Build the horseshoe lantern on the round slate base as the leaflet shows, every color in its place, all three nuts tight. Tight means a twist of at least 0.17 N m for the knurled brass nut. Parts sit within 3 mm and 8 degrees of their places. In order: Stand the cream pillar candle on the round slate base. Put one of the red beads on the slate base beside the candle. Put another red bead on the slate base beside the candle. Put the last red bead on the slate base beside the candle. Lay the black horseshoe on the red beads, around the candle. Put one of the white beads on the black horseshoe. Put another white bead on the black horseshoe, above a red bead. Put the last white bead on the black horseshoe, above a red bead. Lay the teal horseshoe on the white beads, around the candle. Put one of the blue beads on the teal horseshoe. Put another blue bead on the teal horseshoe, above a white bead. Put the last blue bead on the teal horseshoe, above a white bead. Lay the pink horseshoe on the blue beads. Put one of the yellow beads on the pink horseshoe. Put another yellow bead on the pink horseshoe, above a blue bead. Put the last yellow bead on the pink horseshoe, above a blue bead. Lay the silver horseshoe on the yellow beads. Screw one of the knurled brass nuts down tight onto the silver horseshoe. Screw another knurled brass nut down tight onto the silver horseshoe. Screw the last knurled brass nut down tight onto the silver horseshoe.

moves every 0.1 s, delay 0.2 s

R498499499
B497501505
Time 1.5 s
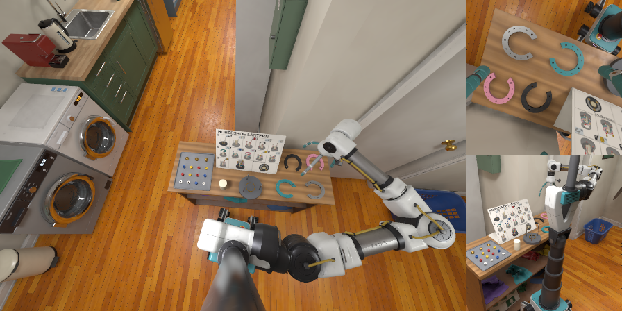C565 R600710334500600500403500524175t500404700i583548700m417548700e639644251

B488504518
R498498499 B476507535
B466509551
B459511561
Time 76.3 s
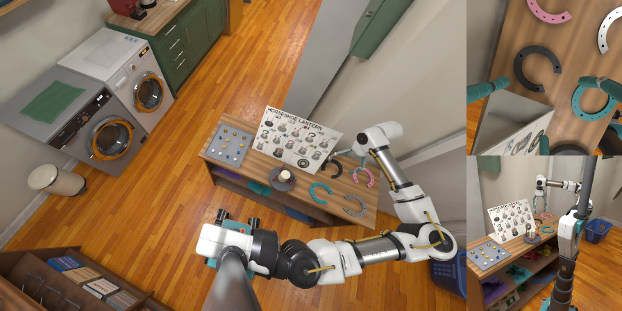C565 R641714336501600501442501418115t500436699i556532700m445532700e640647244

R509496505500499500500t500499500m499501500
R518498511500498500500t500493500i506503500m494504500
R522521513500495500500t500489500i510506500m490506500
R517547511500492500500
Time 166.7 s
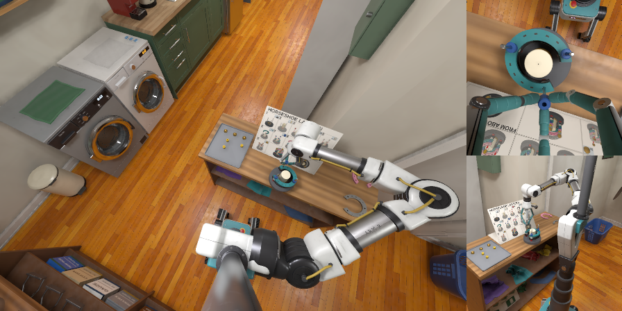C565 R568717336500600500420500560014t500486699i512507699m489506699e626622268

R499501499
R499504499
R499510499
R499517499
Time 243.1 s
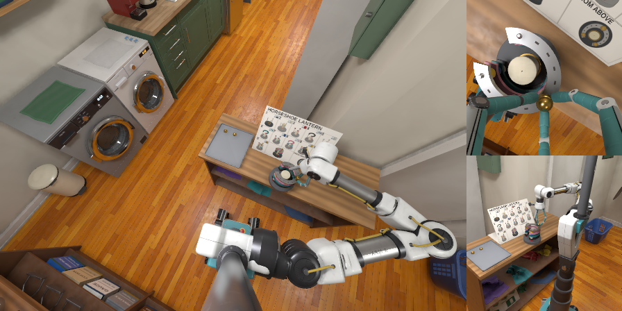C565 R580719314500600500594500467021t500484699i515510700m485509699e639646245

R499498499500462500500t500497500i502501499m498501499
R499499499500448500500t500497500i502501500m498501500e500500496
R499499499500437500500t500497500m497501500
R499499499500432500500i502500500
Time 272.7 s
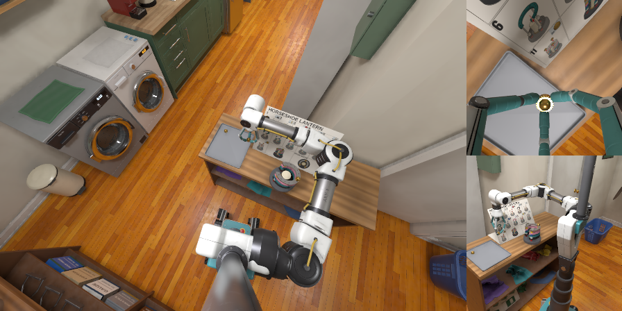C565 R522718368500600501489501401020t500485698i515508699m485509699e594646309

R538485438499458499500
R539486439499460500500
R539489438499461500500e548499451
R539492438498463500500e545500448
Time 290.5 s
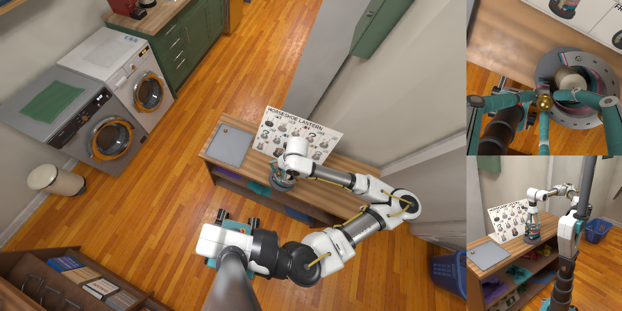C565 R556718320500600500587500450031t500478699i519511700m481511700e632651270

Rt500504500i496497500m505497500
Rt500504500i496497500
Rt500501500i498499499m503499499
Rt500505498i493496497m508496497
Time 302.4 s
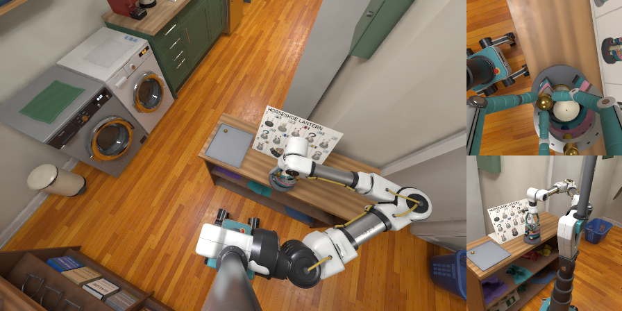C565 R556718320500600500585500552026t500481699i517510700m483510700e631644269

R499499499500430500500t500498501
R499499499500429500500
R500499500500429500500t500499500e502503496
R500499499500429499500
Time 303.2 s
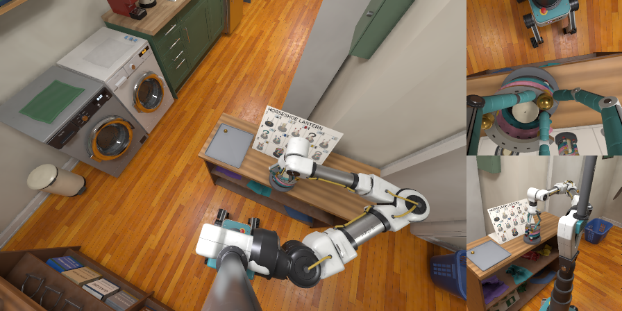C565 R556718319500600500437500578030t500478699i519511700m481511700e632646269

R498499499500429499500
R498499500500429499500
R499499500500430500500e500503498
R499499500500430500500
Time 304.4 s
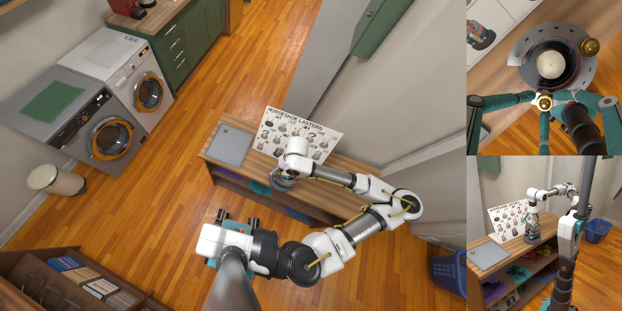C565 R556718320500600500510500401030t500478699i519511700m481511700e632650270

R498500499500433500500e502504497
R498500499500453500500
R498499499501476500500
hold
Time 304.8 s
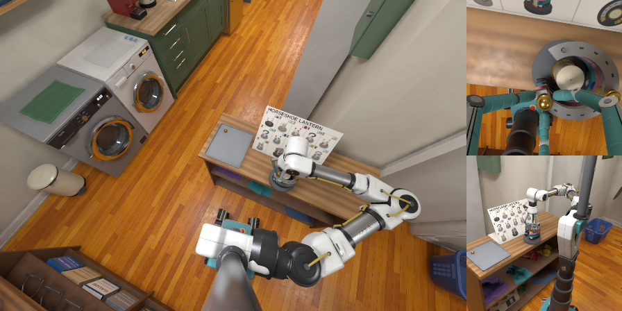C565 R556718320500600499580500440030t500478699i519511700m481511700e632651270

R499499499
hold
Rt500502500i497498500m503498500
Rt500504500i495497500m505497500
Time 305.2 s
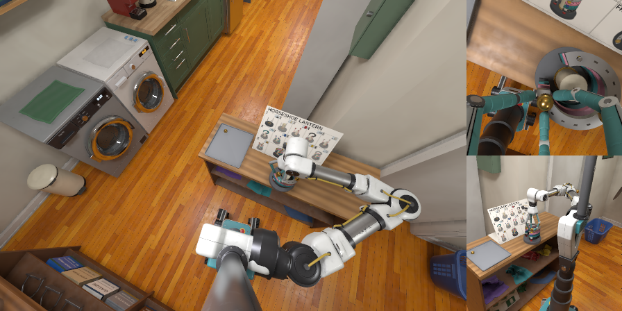C565 R556718320500600500587500451030t500478699i519511700m481511700e632651270

Rt500504500
Rt500504500i496497500m504498500
Rt500501500i498499499m501499499
Rt500505499i491495497m509495497
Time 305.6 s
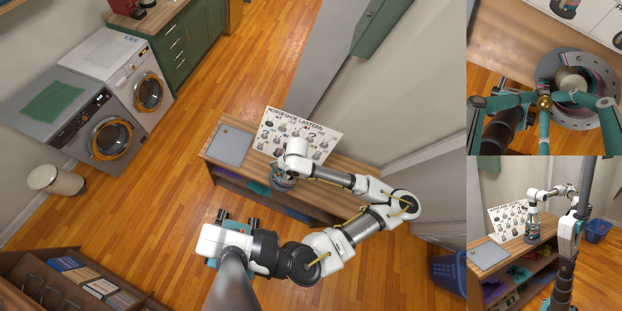C565 R556718320500600500587500450022t500483699i515509700m485509700e632651270

Rt500512495i481490492m518489492
Rt500519493i473485488m527485488
Rt500518493
R498499499m526485488
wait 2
R498499499500504500500
R499499499500524500500
R499499499500547500500
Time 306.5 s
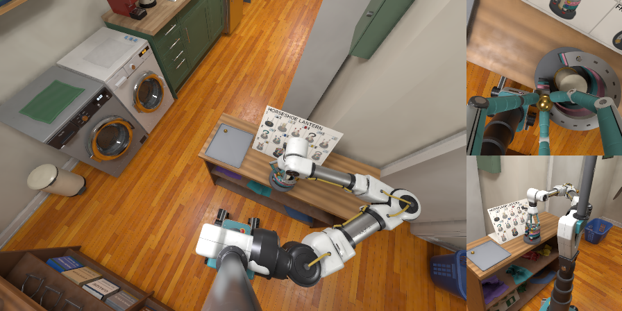C565 R556719320500600500587500450018t500485698i514507699m487508699e632651270

R499499499500564500500i473488488e501495496
R499499500500570500500
R499498499500572500500
R499499499500572500500i472489489m525483489
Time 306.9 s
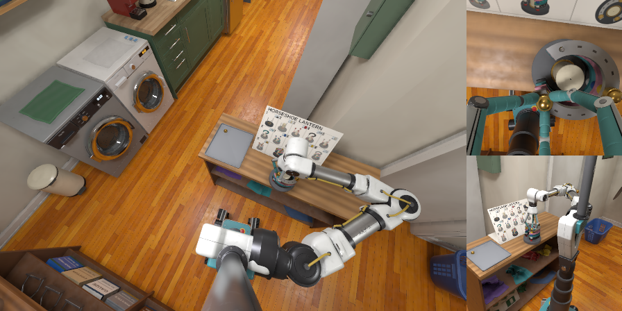C565 R556719320500600500548500412018t500485698i514506699m487508699e632651270

R499499499500572500500e503497495
R499498499500572500500
R499498499500572500500
R499499499500572500500
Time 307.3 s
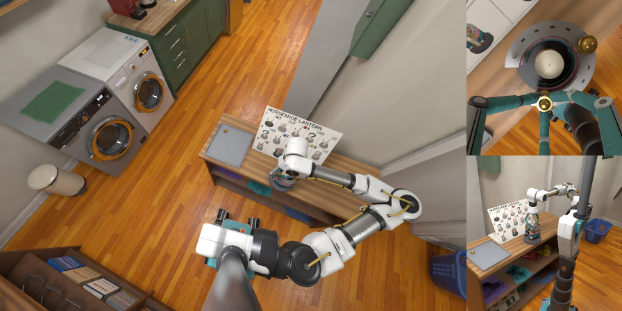C565 R556719320500600500463500407018t500485698i514507699m486508699e632649269

R499499499500572499500e501496497
R499499499500571499500
R499498499500563500500i473490489m525483488
R499499499500554500500
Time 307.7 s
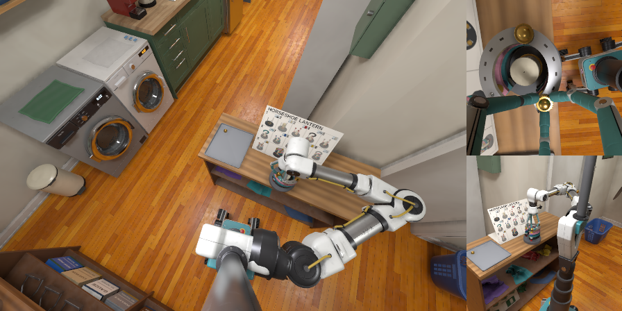C565 R556719319500600500405500468018t500486698i514507699m487508699e632648269

R499499499500548500500i472491488
R499498499500546500500e502497496
R499498499500545500500
R499498499500544500500
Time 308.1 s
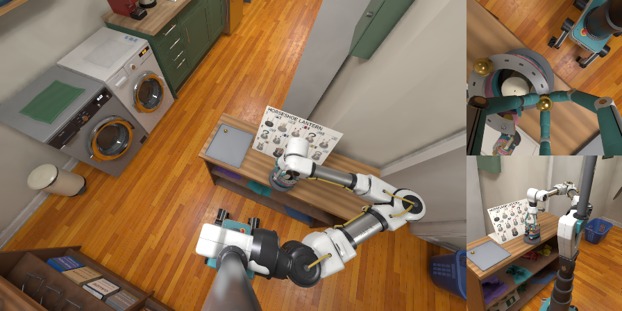C565 R556719320500600500406500533018t500486698i514507699m487509699e632648269

R498498499500544499500t500516494i470492488m523481488
R498498499500545499500
R498498499500545499500i469494488m523479488
R498498499500543500500e502497494
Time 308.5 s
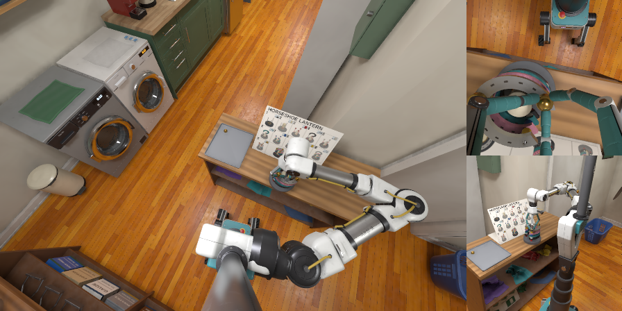C565 R556718319500600500436500576018t500486698i515506699m488510699e632647269

R499498499500535500500i469495488m522478488
R499498499500526500500
R499498498500519500500i468495488m522477488
R498498498500516500500i471491488m520476488
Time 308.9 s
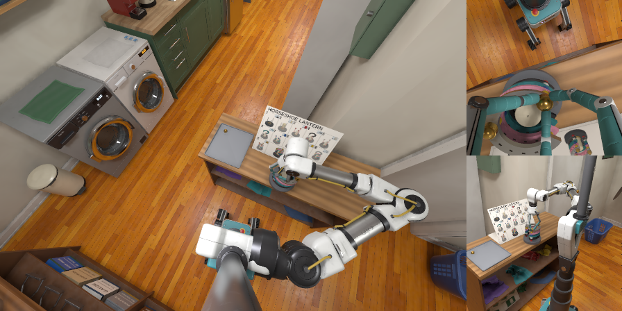C565 R556718319500600500478500598018t500485698i513508699m489510699e632646269

R498498498500515500500i472489488
R498499498500515500500
R498499498500515500500i472489488m519475488
R498499499500496500500
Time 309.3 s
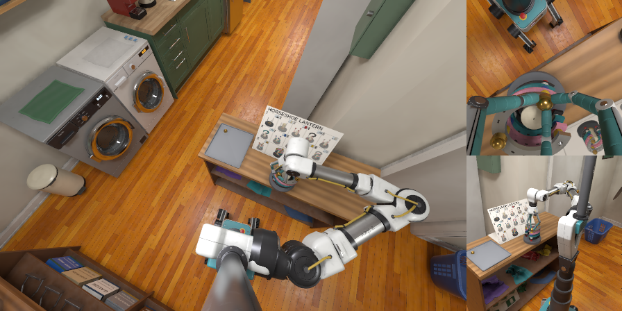C565 R556718319500600500497500600018t500485698i513509699m489511699e632646268

hold
hold
Ri475488489m520476488
R499498498
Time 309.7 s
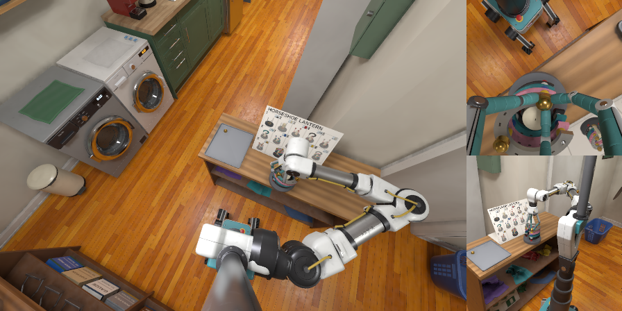C565 R556718319500600500497500600017t500485698i511510699m488509699e632646268

Rt500510497i486493495m512487494
Rt500501500i498499500m501499500
Rt500499500i500501500m499500500
Rt500498500i501501500m499500500
Ri501501499m498500499
Rt500497500i501501499m498500499
Rt500498500i502501500m497500500
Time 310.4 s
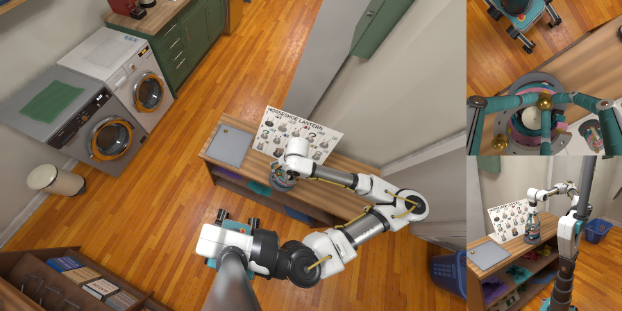C565 R556718319500600500496500600023t500482698i514512700m486511699e632646268

Rt500499500i501501500
R499497500i503501500m497501500
R498491500t500498501i504500500
R498488499i504499500m498500500
R498490499t500498501
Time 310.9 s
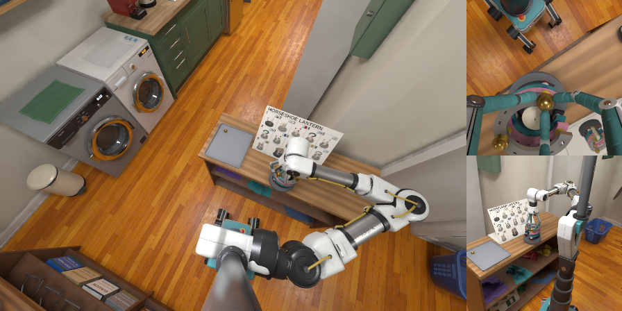C565 R556718319500600500496500600028t500480698i516513699m482511699e632646268

hold
Rt500499500
Rt500499500
hold
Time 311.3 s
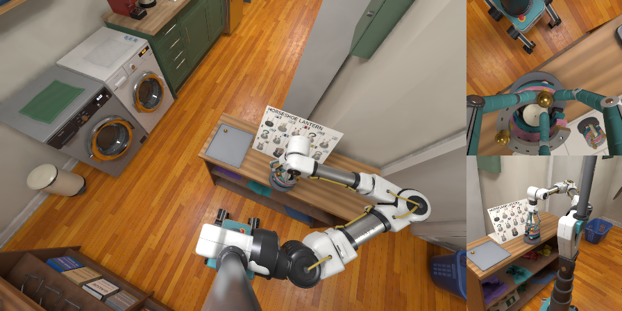C565 R556715319500600500496500600032t500478699i519512699m481511699e632645268

R498499499500498499500t500502500i498498500m502499500
R498499499500495499500t500506498i493495498m507496498
R498501499500487499500t500501500i499499500m501499500
R499505499500477500500t500498501i502501501m498501501
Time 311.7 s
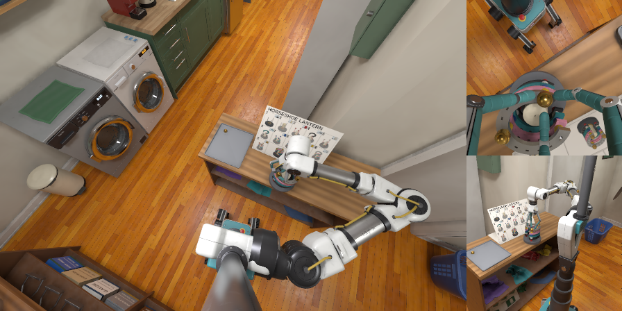C565 R556715319500600500494500600026t500480699i517510699m483510699e631644269

R499508499500464500500e502506497
R499506499500449500500e503504495
R499502499500438500500
R499500500500432500500
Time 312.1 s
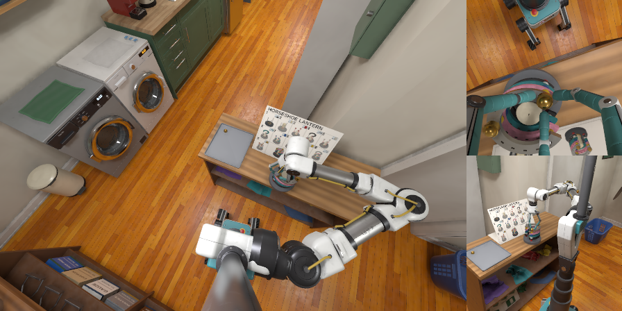C565 R556717319500600500456500590030t500478700i519511700m482511700e632646269

R499500500500431500500
R499501500500430500500
R499500500500441500500e503503496
R499500499500463499500
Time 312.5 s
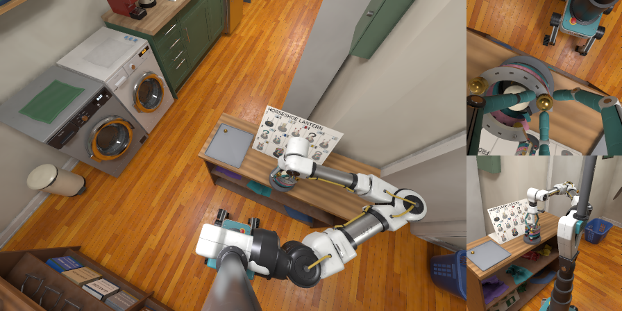C565 R556718319500600500404500529030t500478700i519511700m482511700e632648269

R499499499500484499500
hold
R498499499500499500500
hold
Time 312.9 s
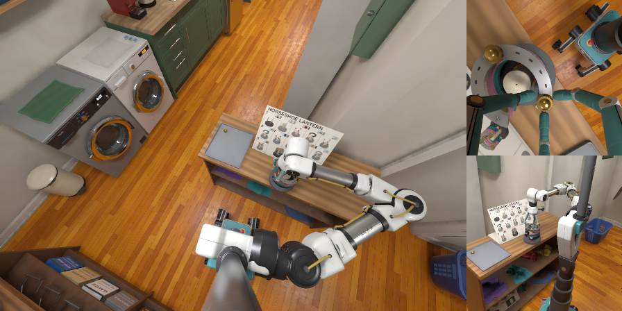C565 R556718319501600500400501496030t500478700i519511700m482511700e632647269

hold
R499499500t500506500i495497500m505497500
hold
Rt500506500i495497500m505497500
Rt500502499i496498499m504498499
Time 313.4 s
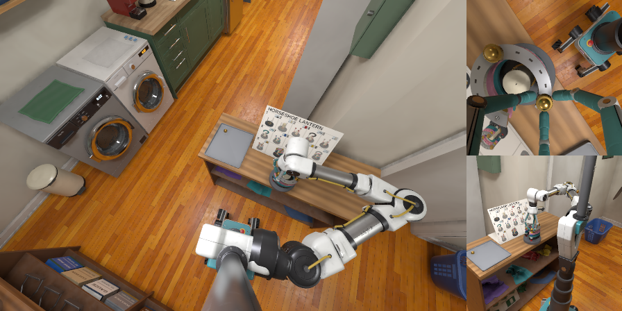C565 R556718319500600500400500496023t500483700i516509700m484509700e632647269

Rt500509496i487493495m512493495
Rt500516493i479488490m521488490
Rt500518493i475485489m525485489
Ri475485489m524485489
Rt500518494m524484489
hold
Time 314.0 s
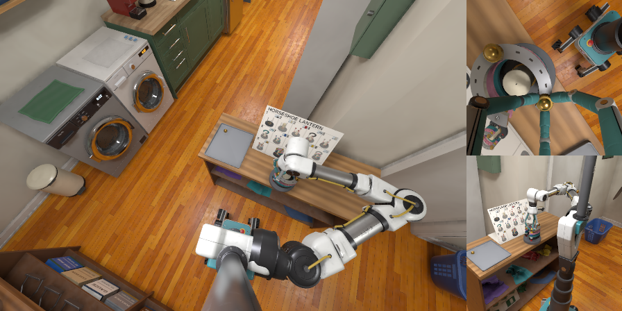C565 R556718319500600500400500496018t500486698i514508699m487509699e632647269

R499499499500503500500i476485489
R499499499500511500500
R499498499500518500500
R499498499500521500500
R499499499500522500500i474486489m522482489
R499499498500523499500
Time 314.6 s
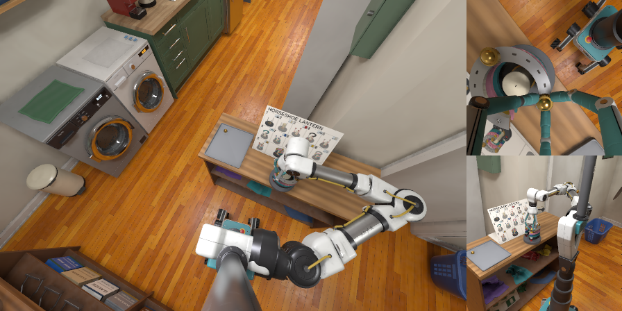C565 R556718319500600500400500510018t500486698i515507699m488510699e632647269

R498499498500523499500i472490488m521481489
R498498497500523500500
R498498497500521500500i470493488m518480490
R498498497500516500500
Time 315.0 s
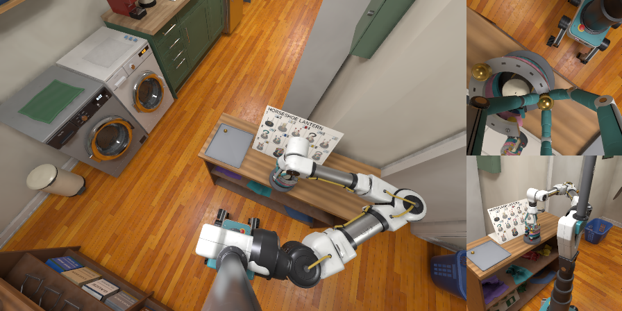C565 R556718319501600500407501536018t500486698i517504699m490510698e632647269

R497499497500511500500i468496488m515478490
R497499499500509500500
R498499499500508500500i470498489m518475489
R499498500500508500500
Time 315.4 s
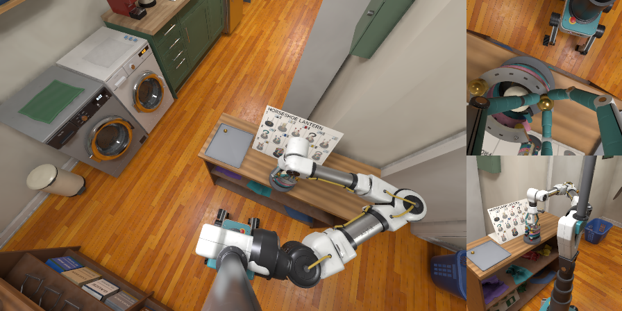C565 R556718319500600500415500552017t500486698i515503698m488511699e632647269

R499498500500510500500i470500490m517474489e503496496
R499498500500515500500i470501490m517473489
R498498500500517500500t501517494i469502490m516472489
R498499500500515500500i469503489m516471488
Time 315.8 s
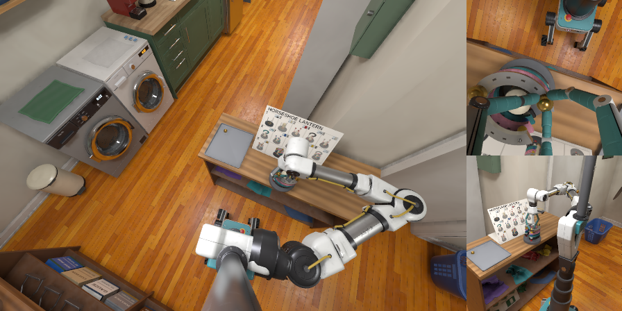C565 R556718319500600500421500561017t500486698i515502698m489511699e632647269

R499499499500499500500i468505489m515470488
hold
hold
hold
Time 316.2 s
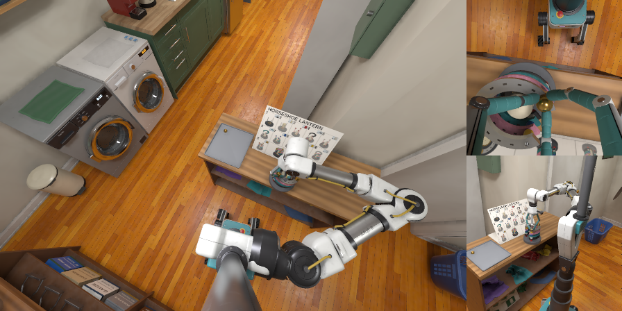C565 R556718319500600500427500568017t500486698i514503698m487511699e632647269

hold
Rt501515495i475498491m520478490
Rt500507498i489499497m508489497
Rt500499500i500501500m499500500
R499499500t500499500i500501500
Rt500498500i500502500m498500500
Rt500498500i500502500m498500500
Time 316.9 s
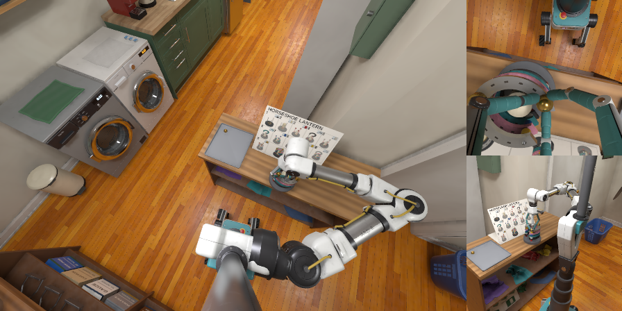C565 R556718319500600500425500566020t500485698i516502699m486512699e632647269

Rt500496500i502503500m496501500
Rt500494500i505507500m493502500
Rt500494501i505508500m495501500
Ri503505500
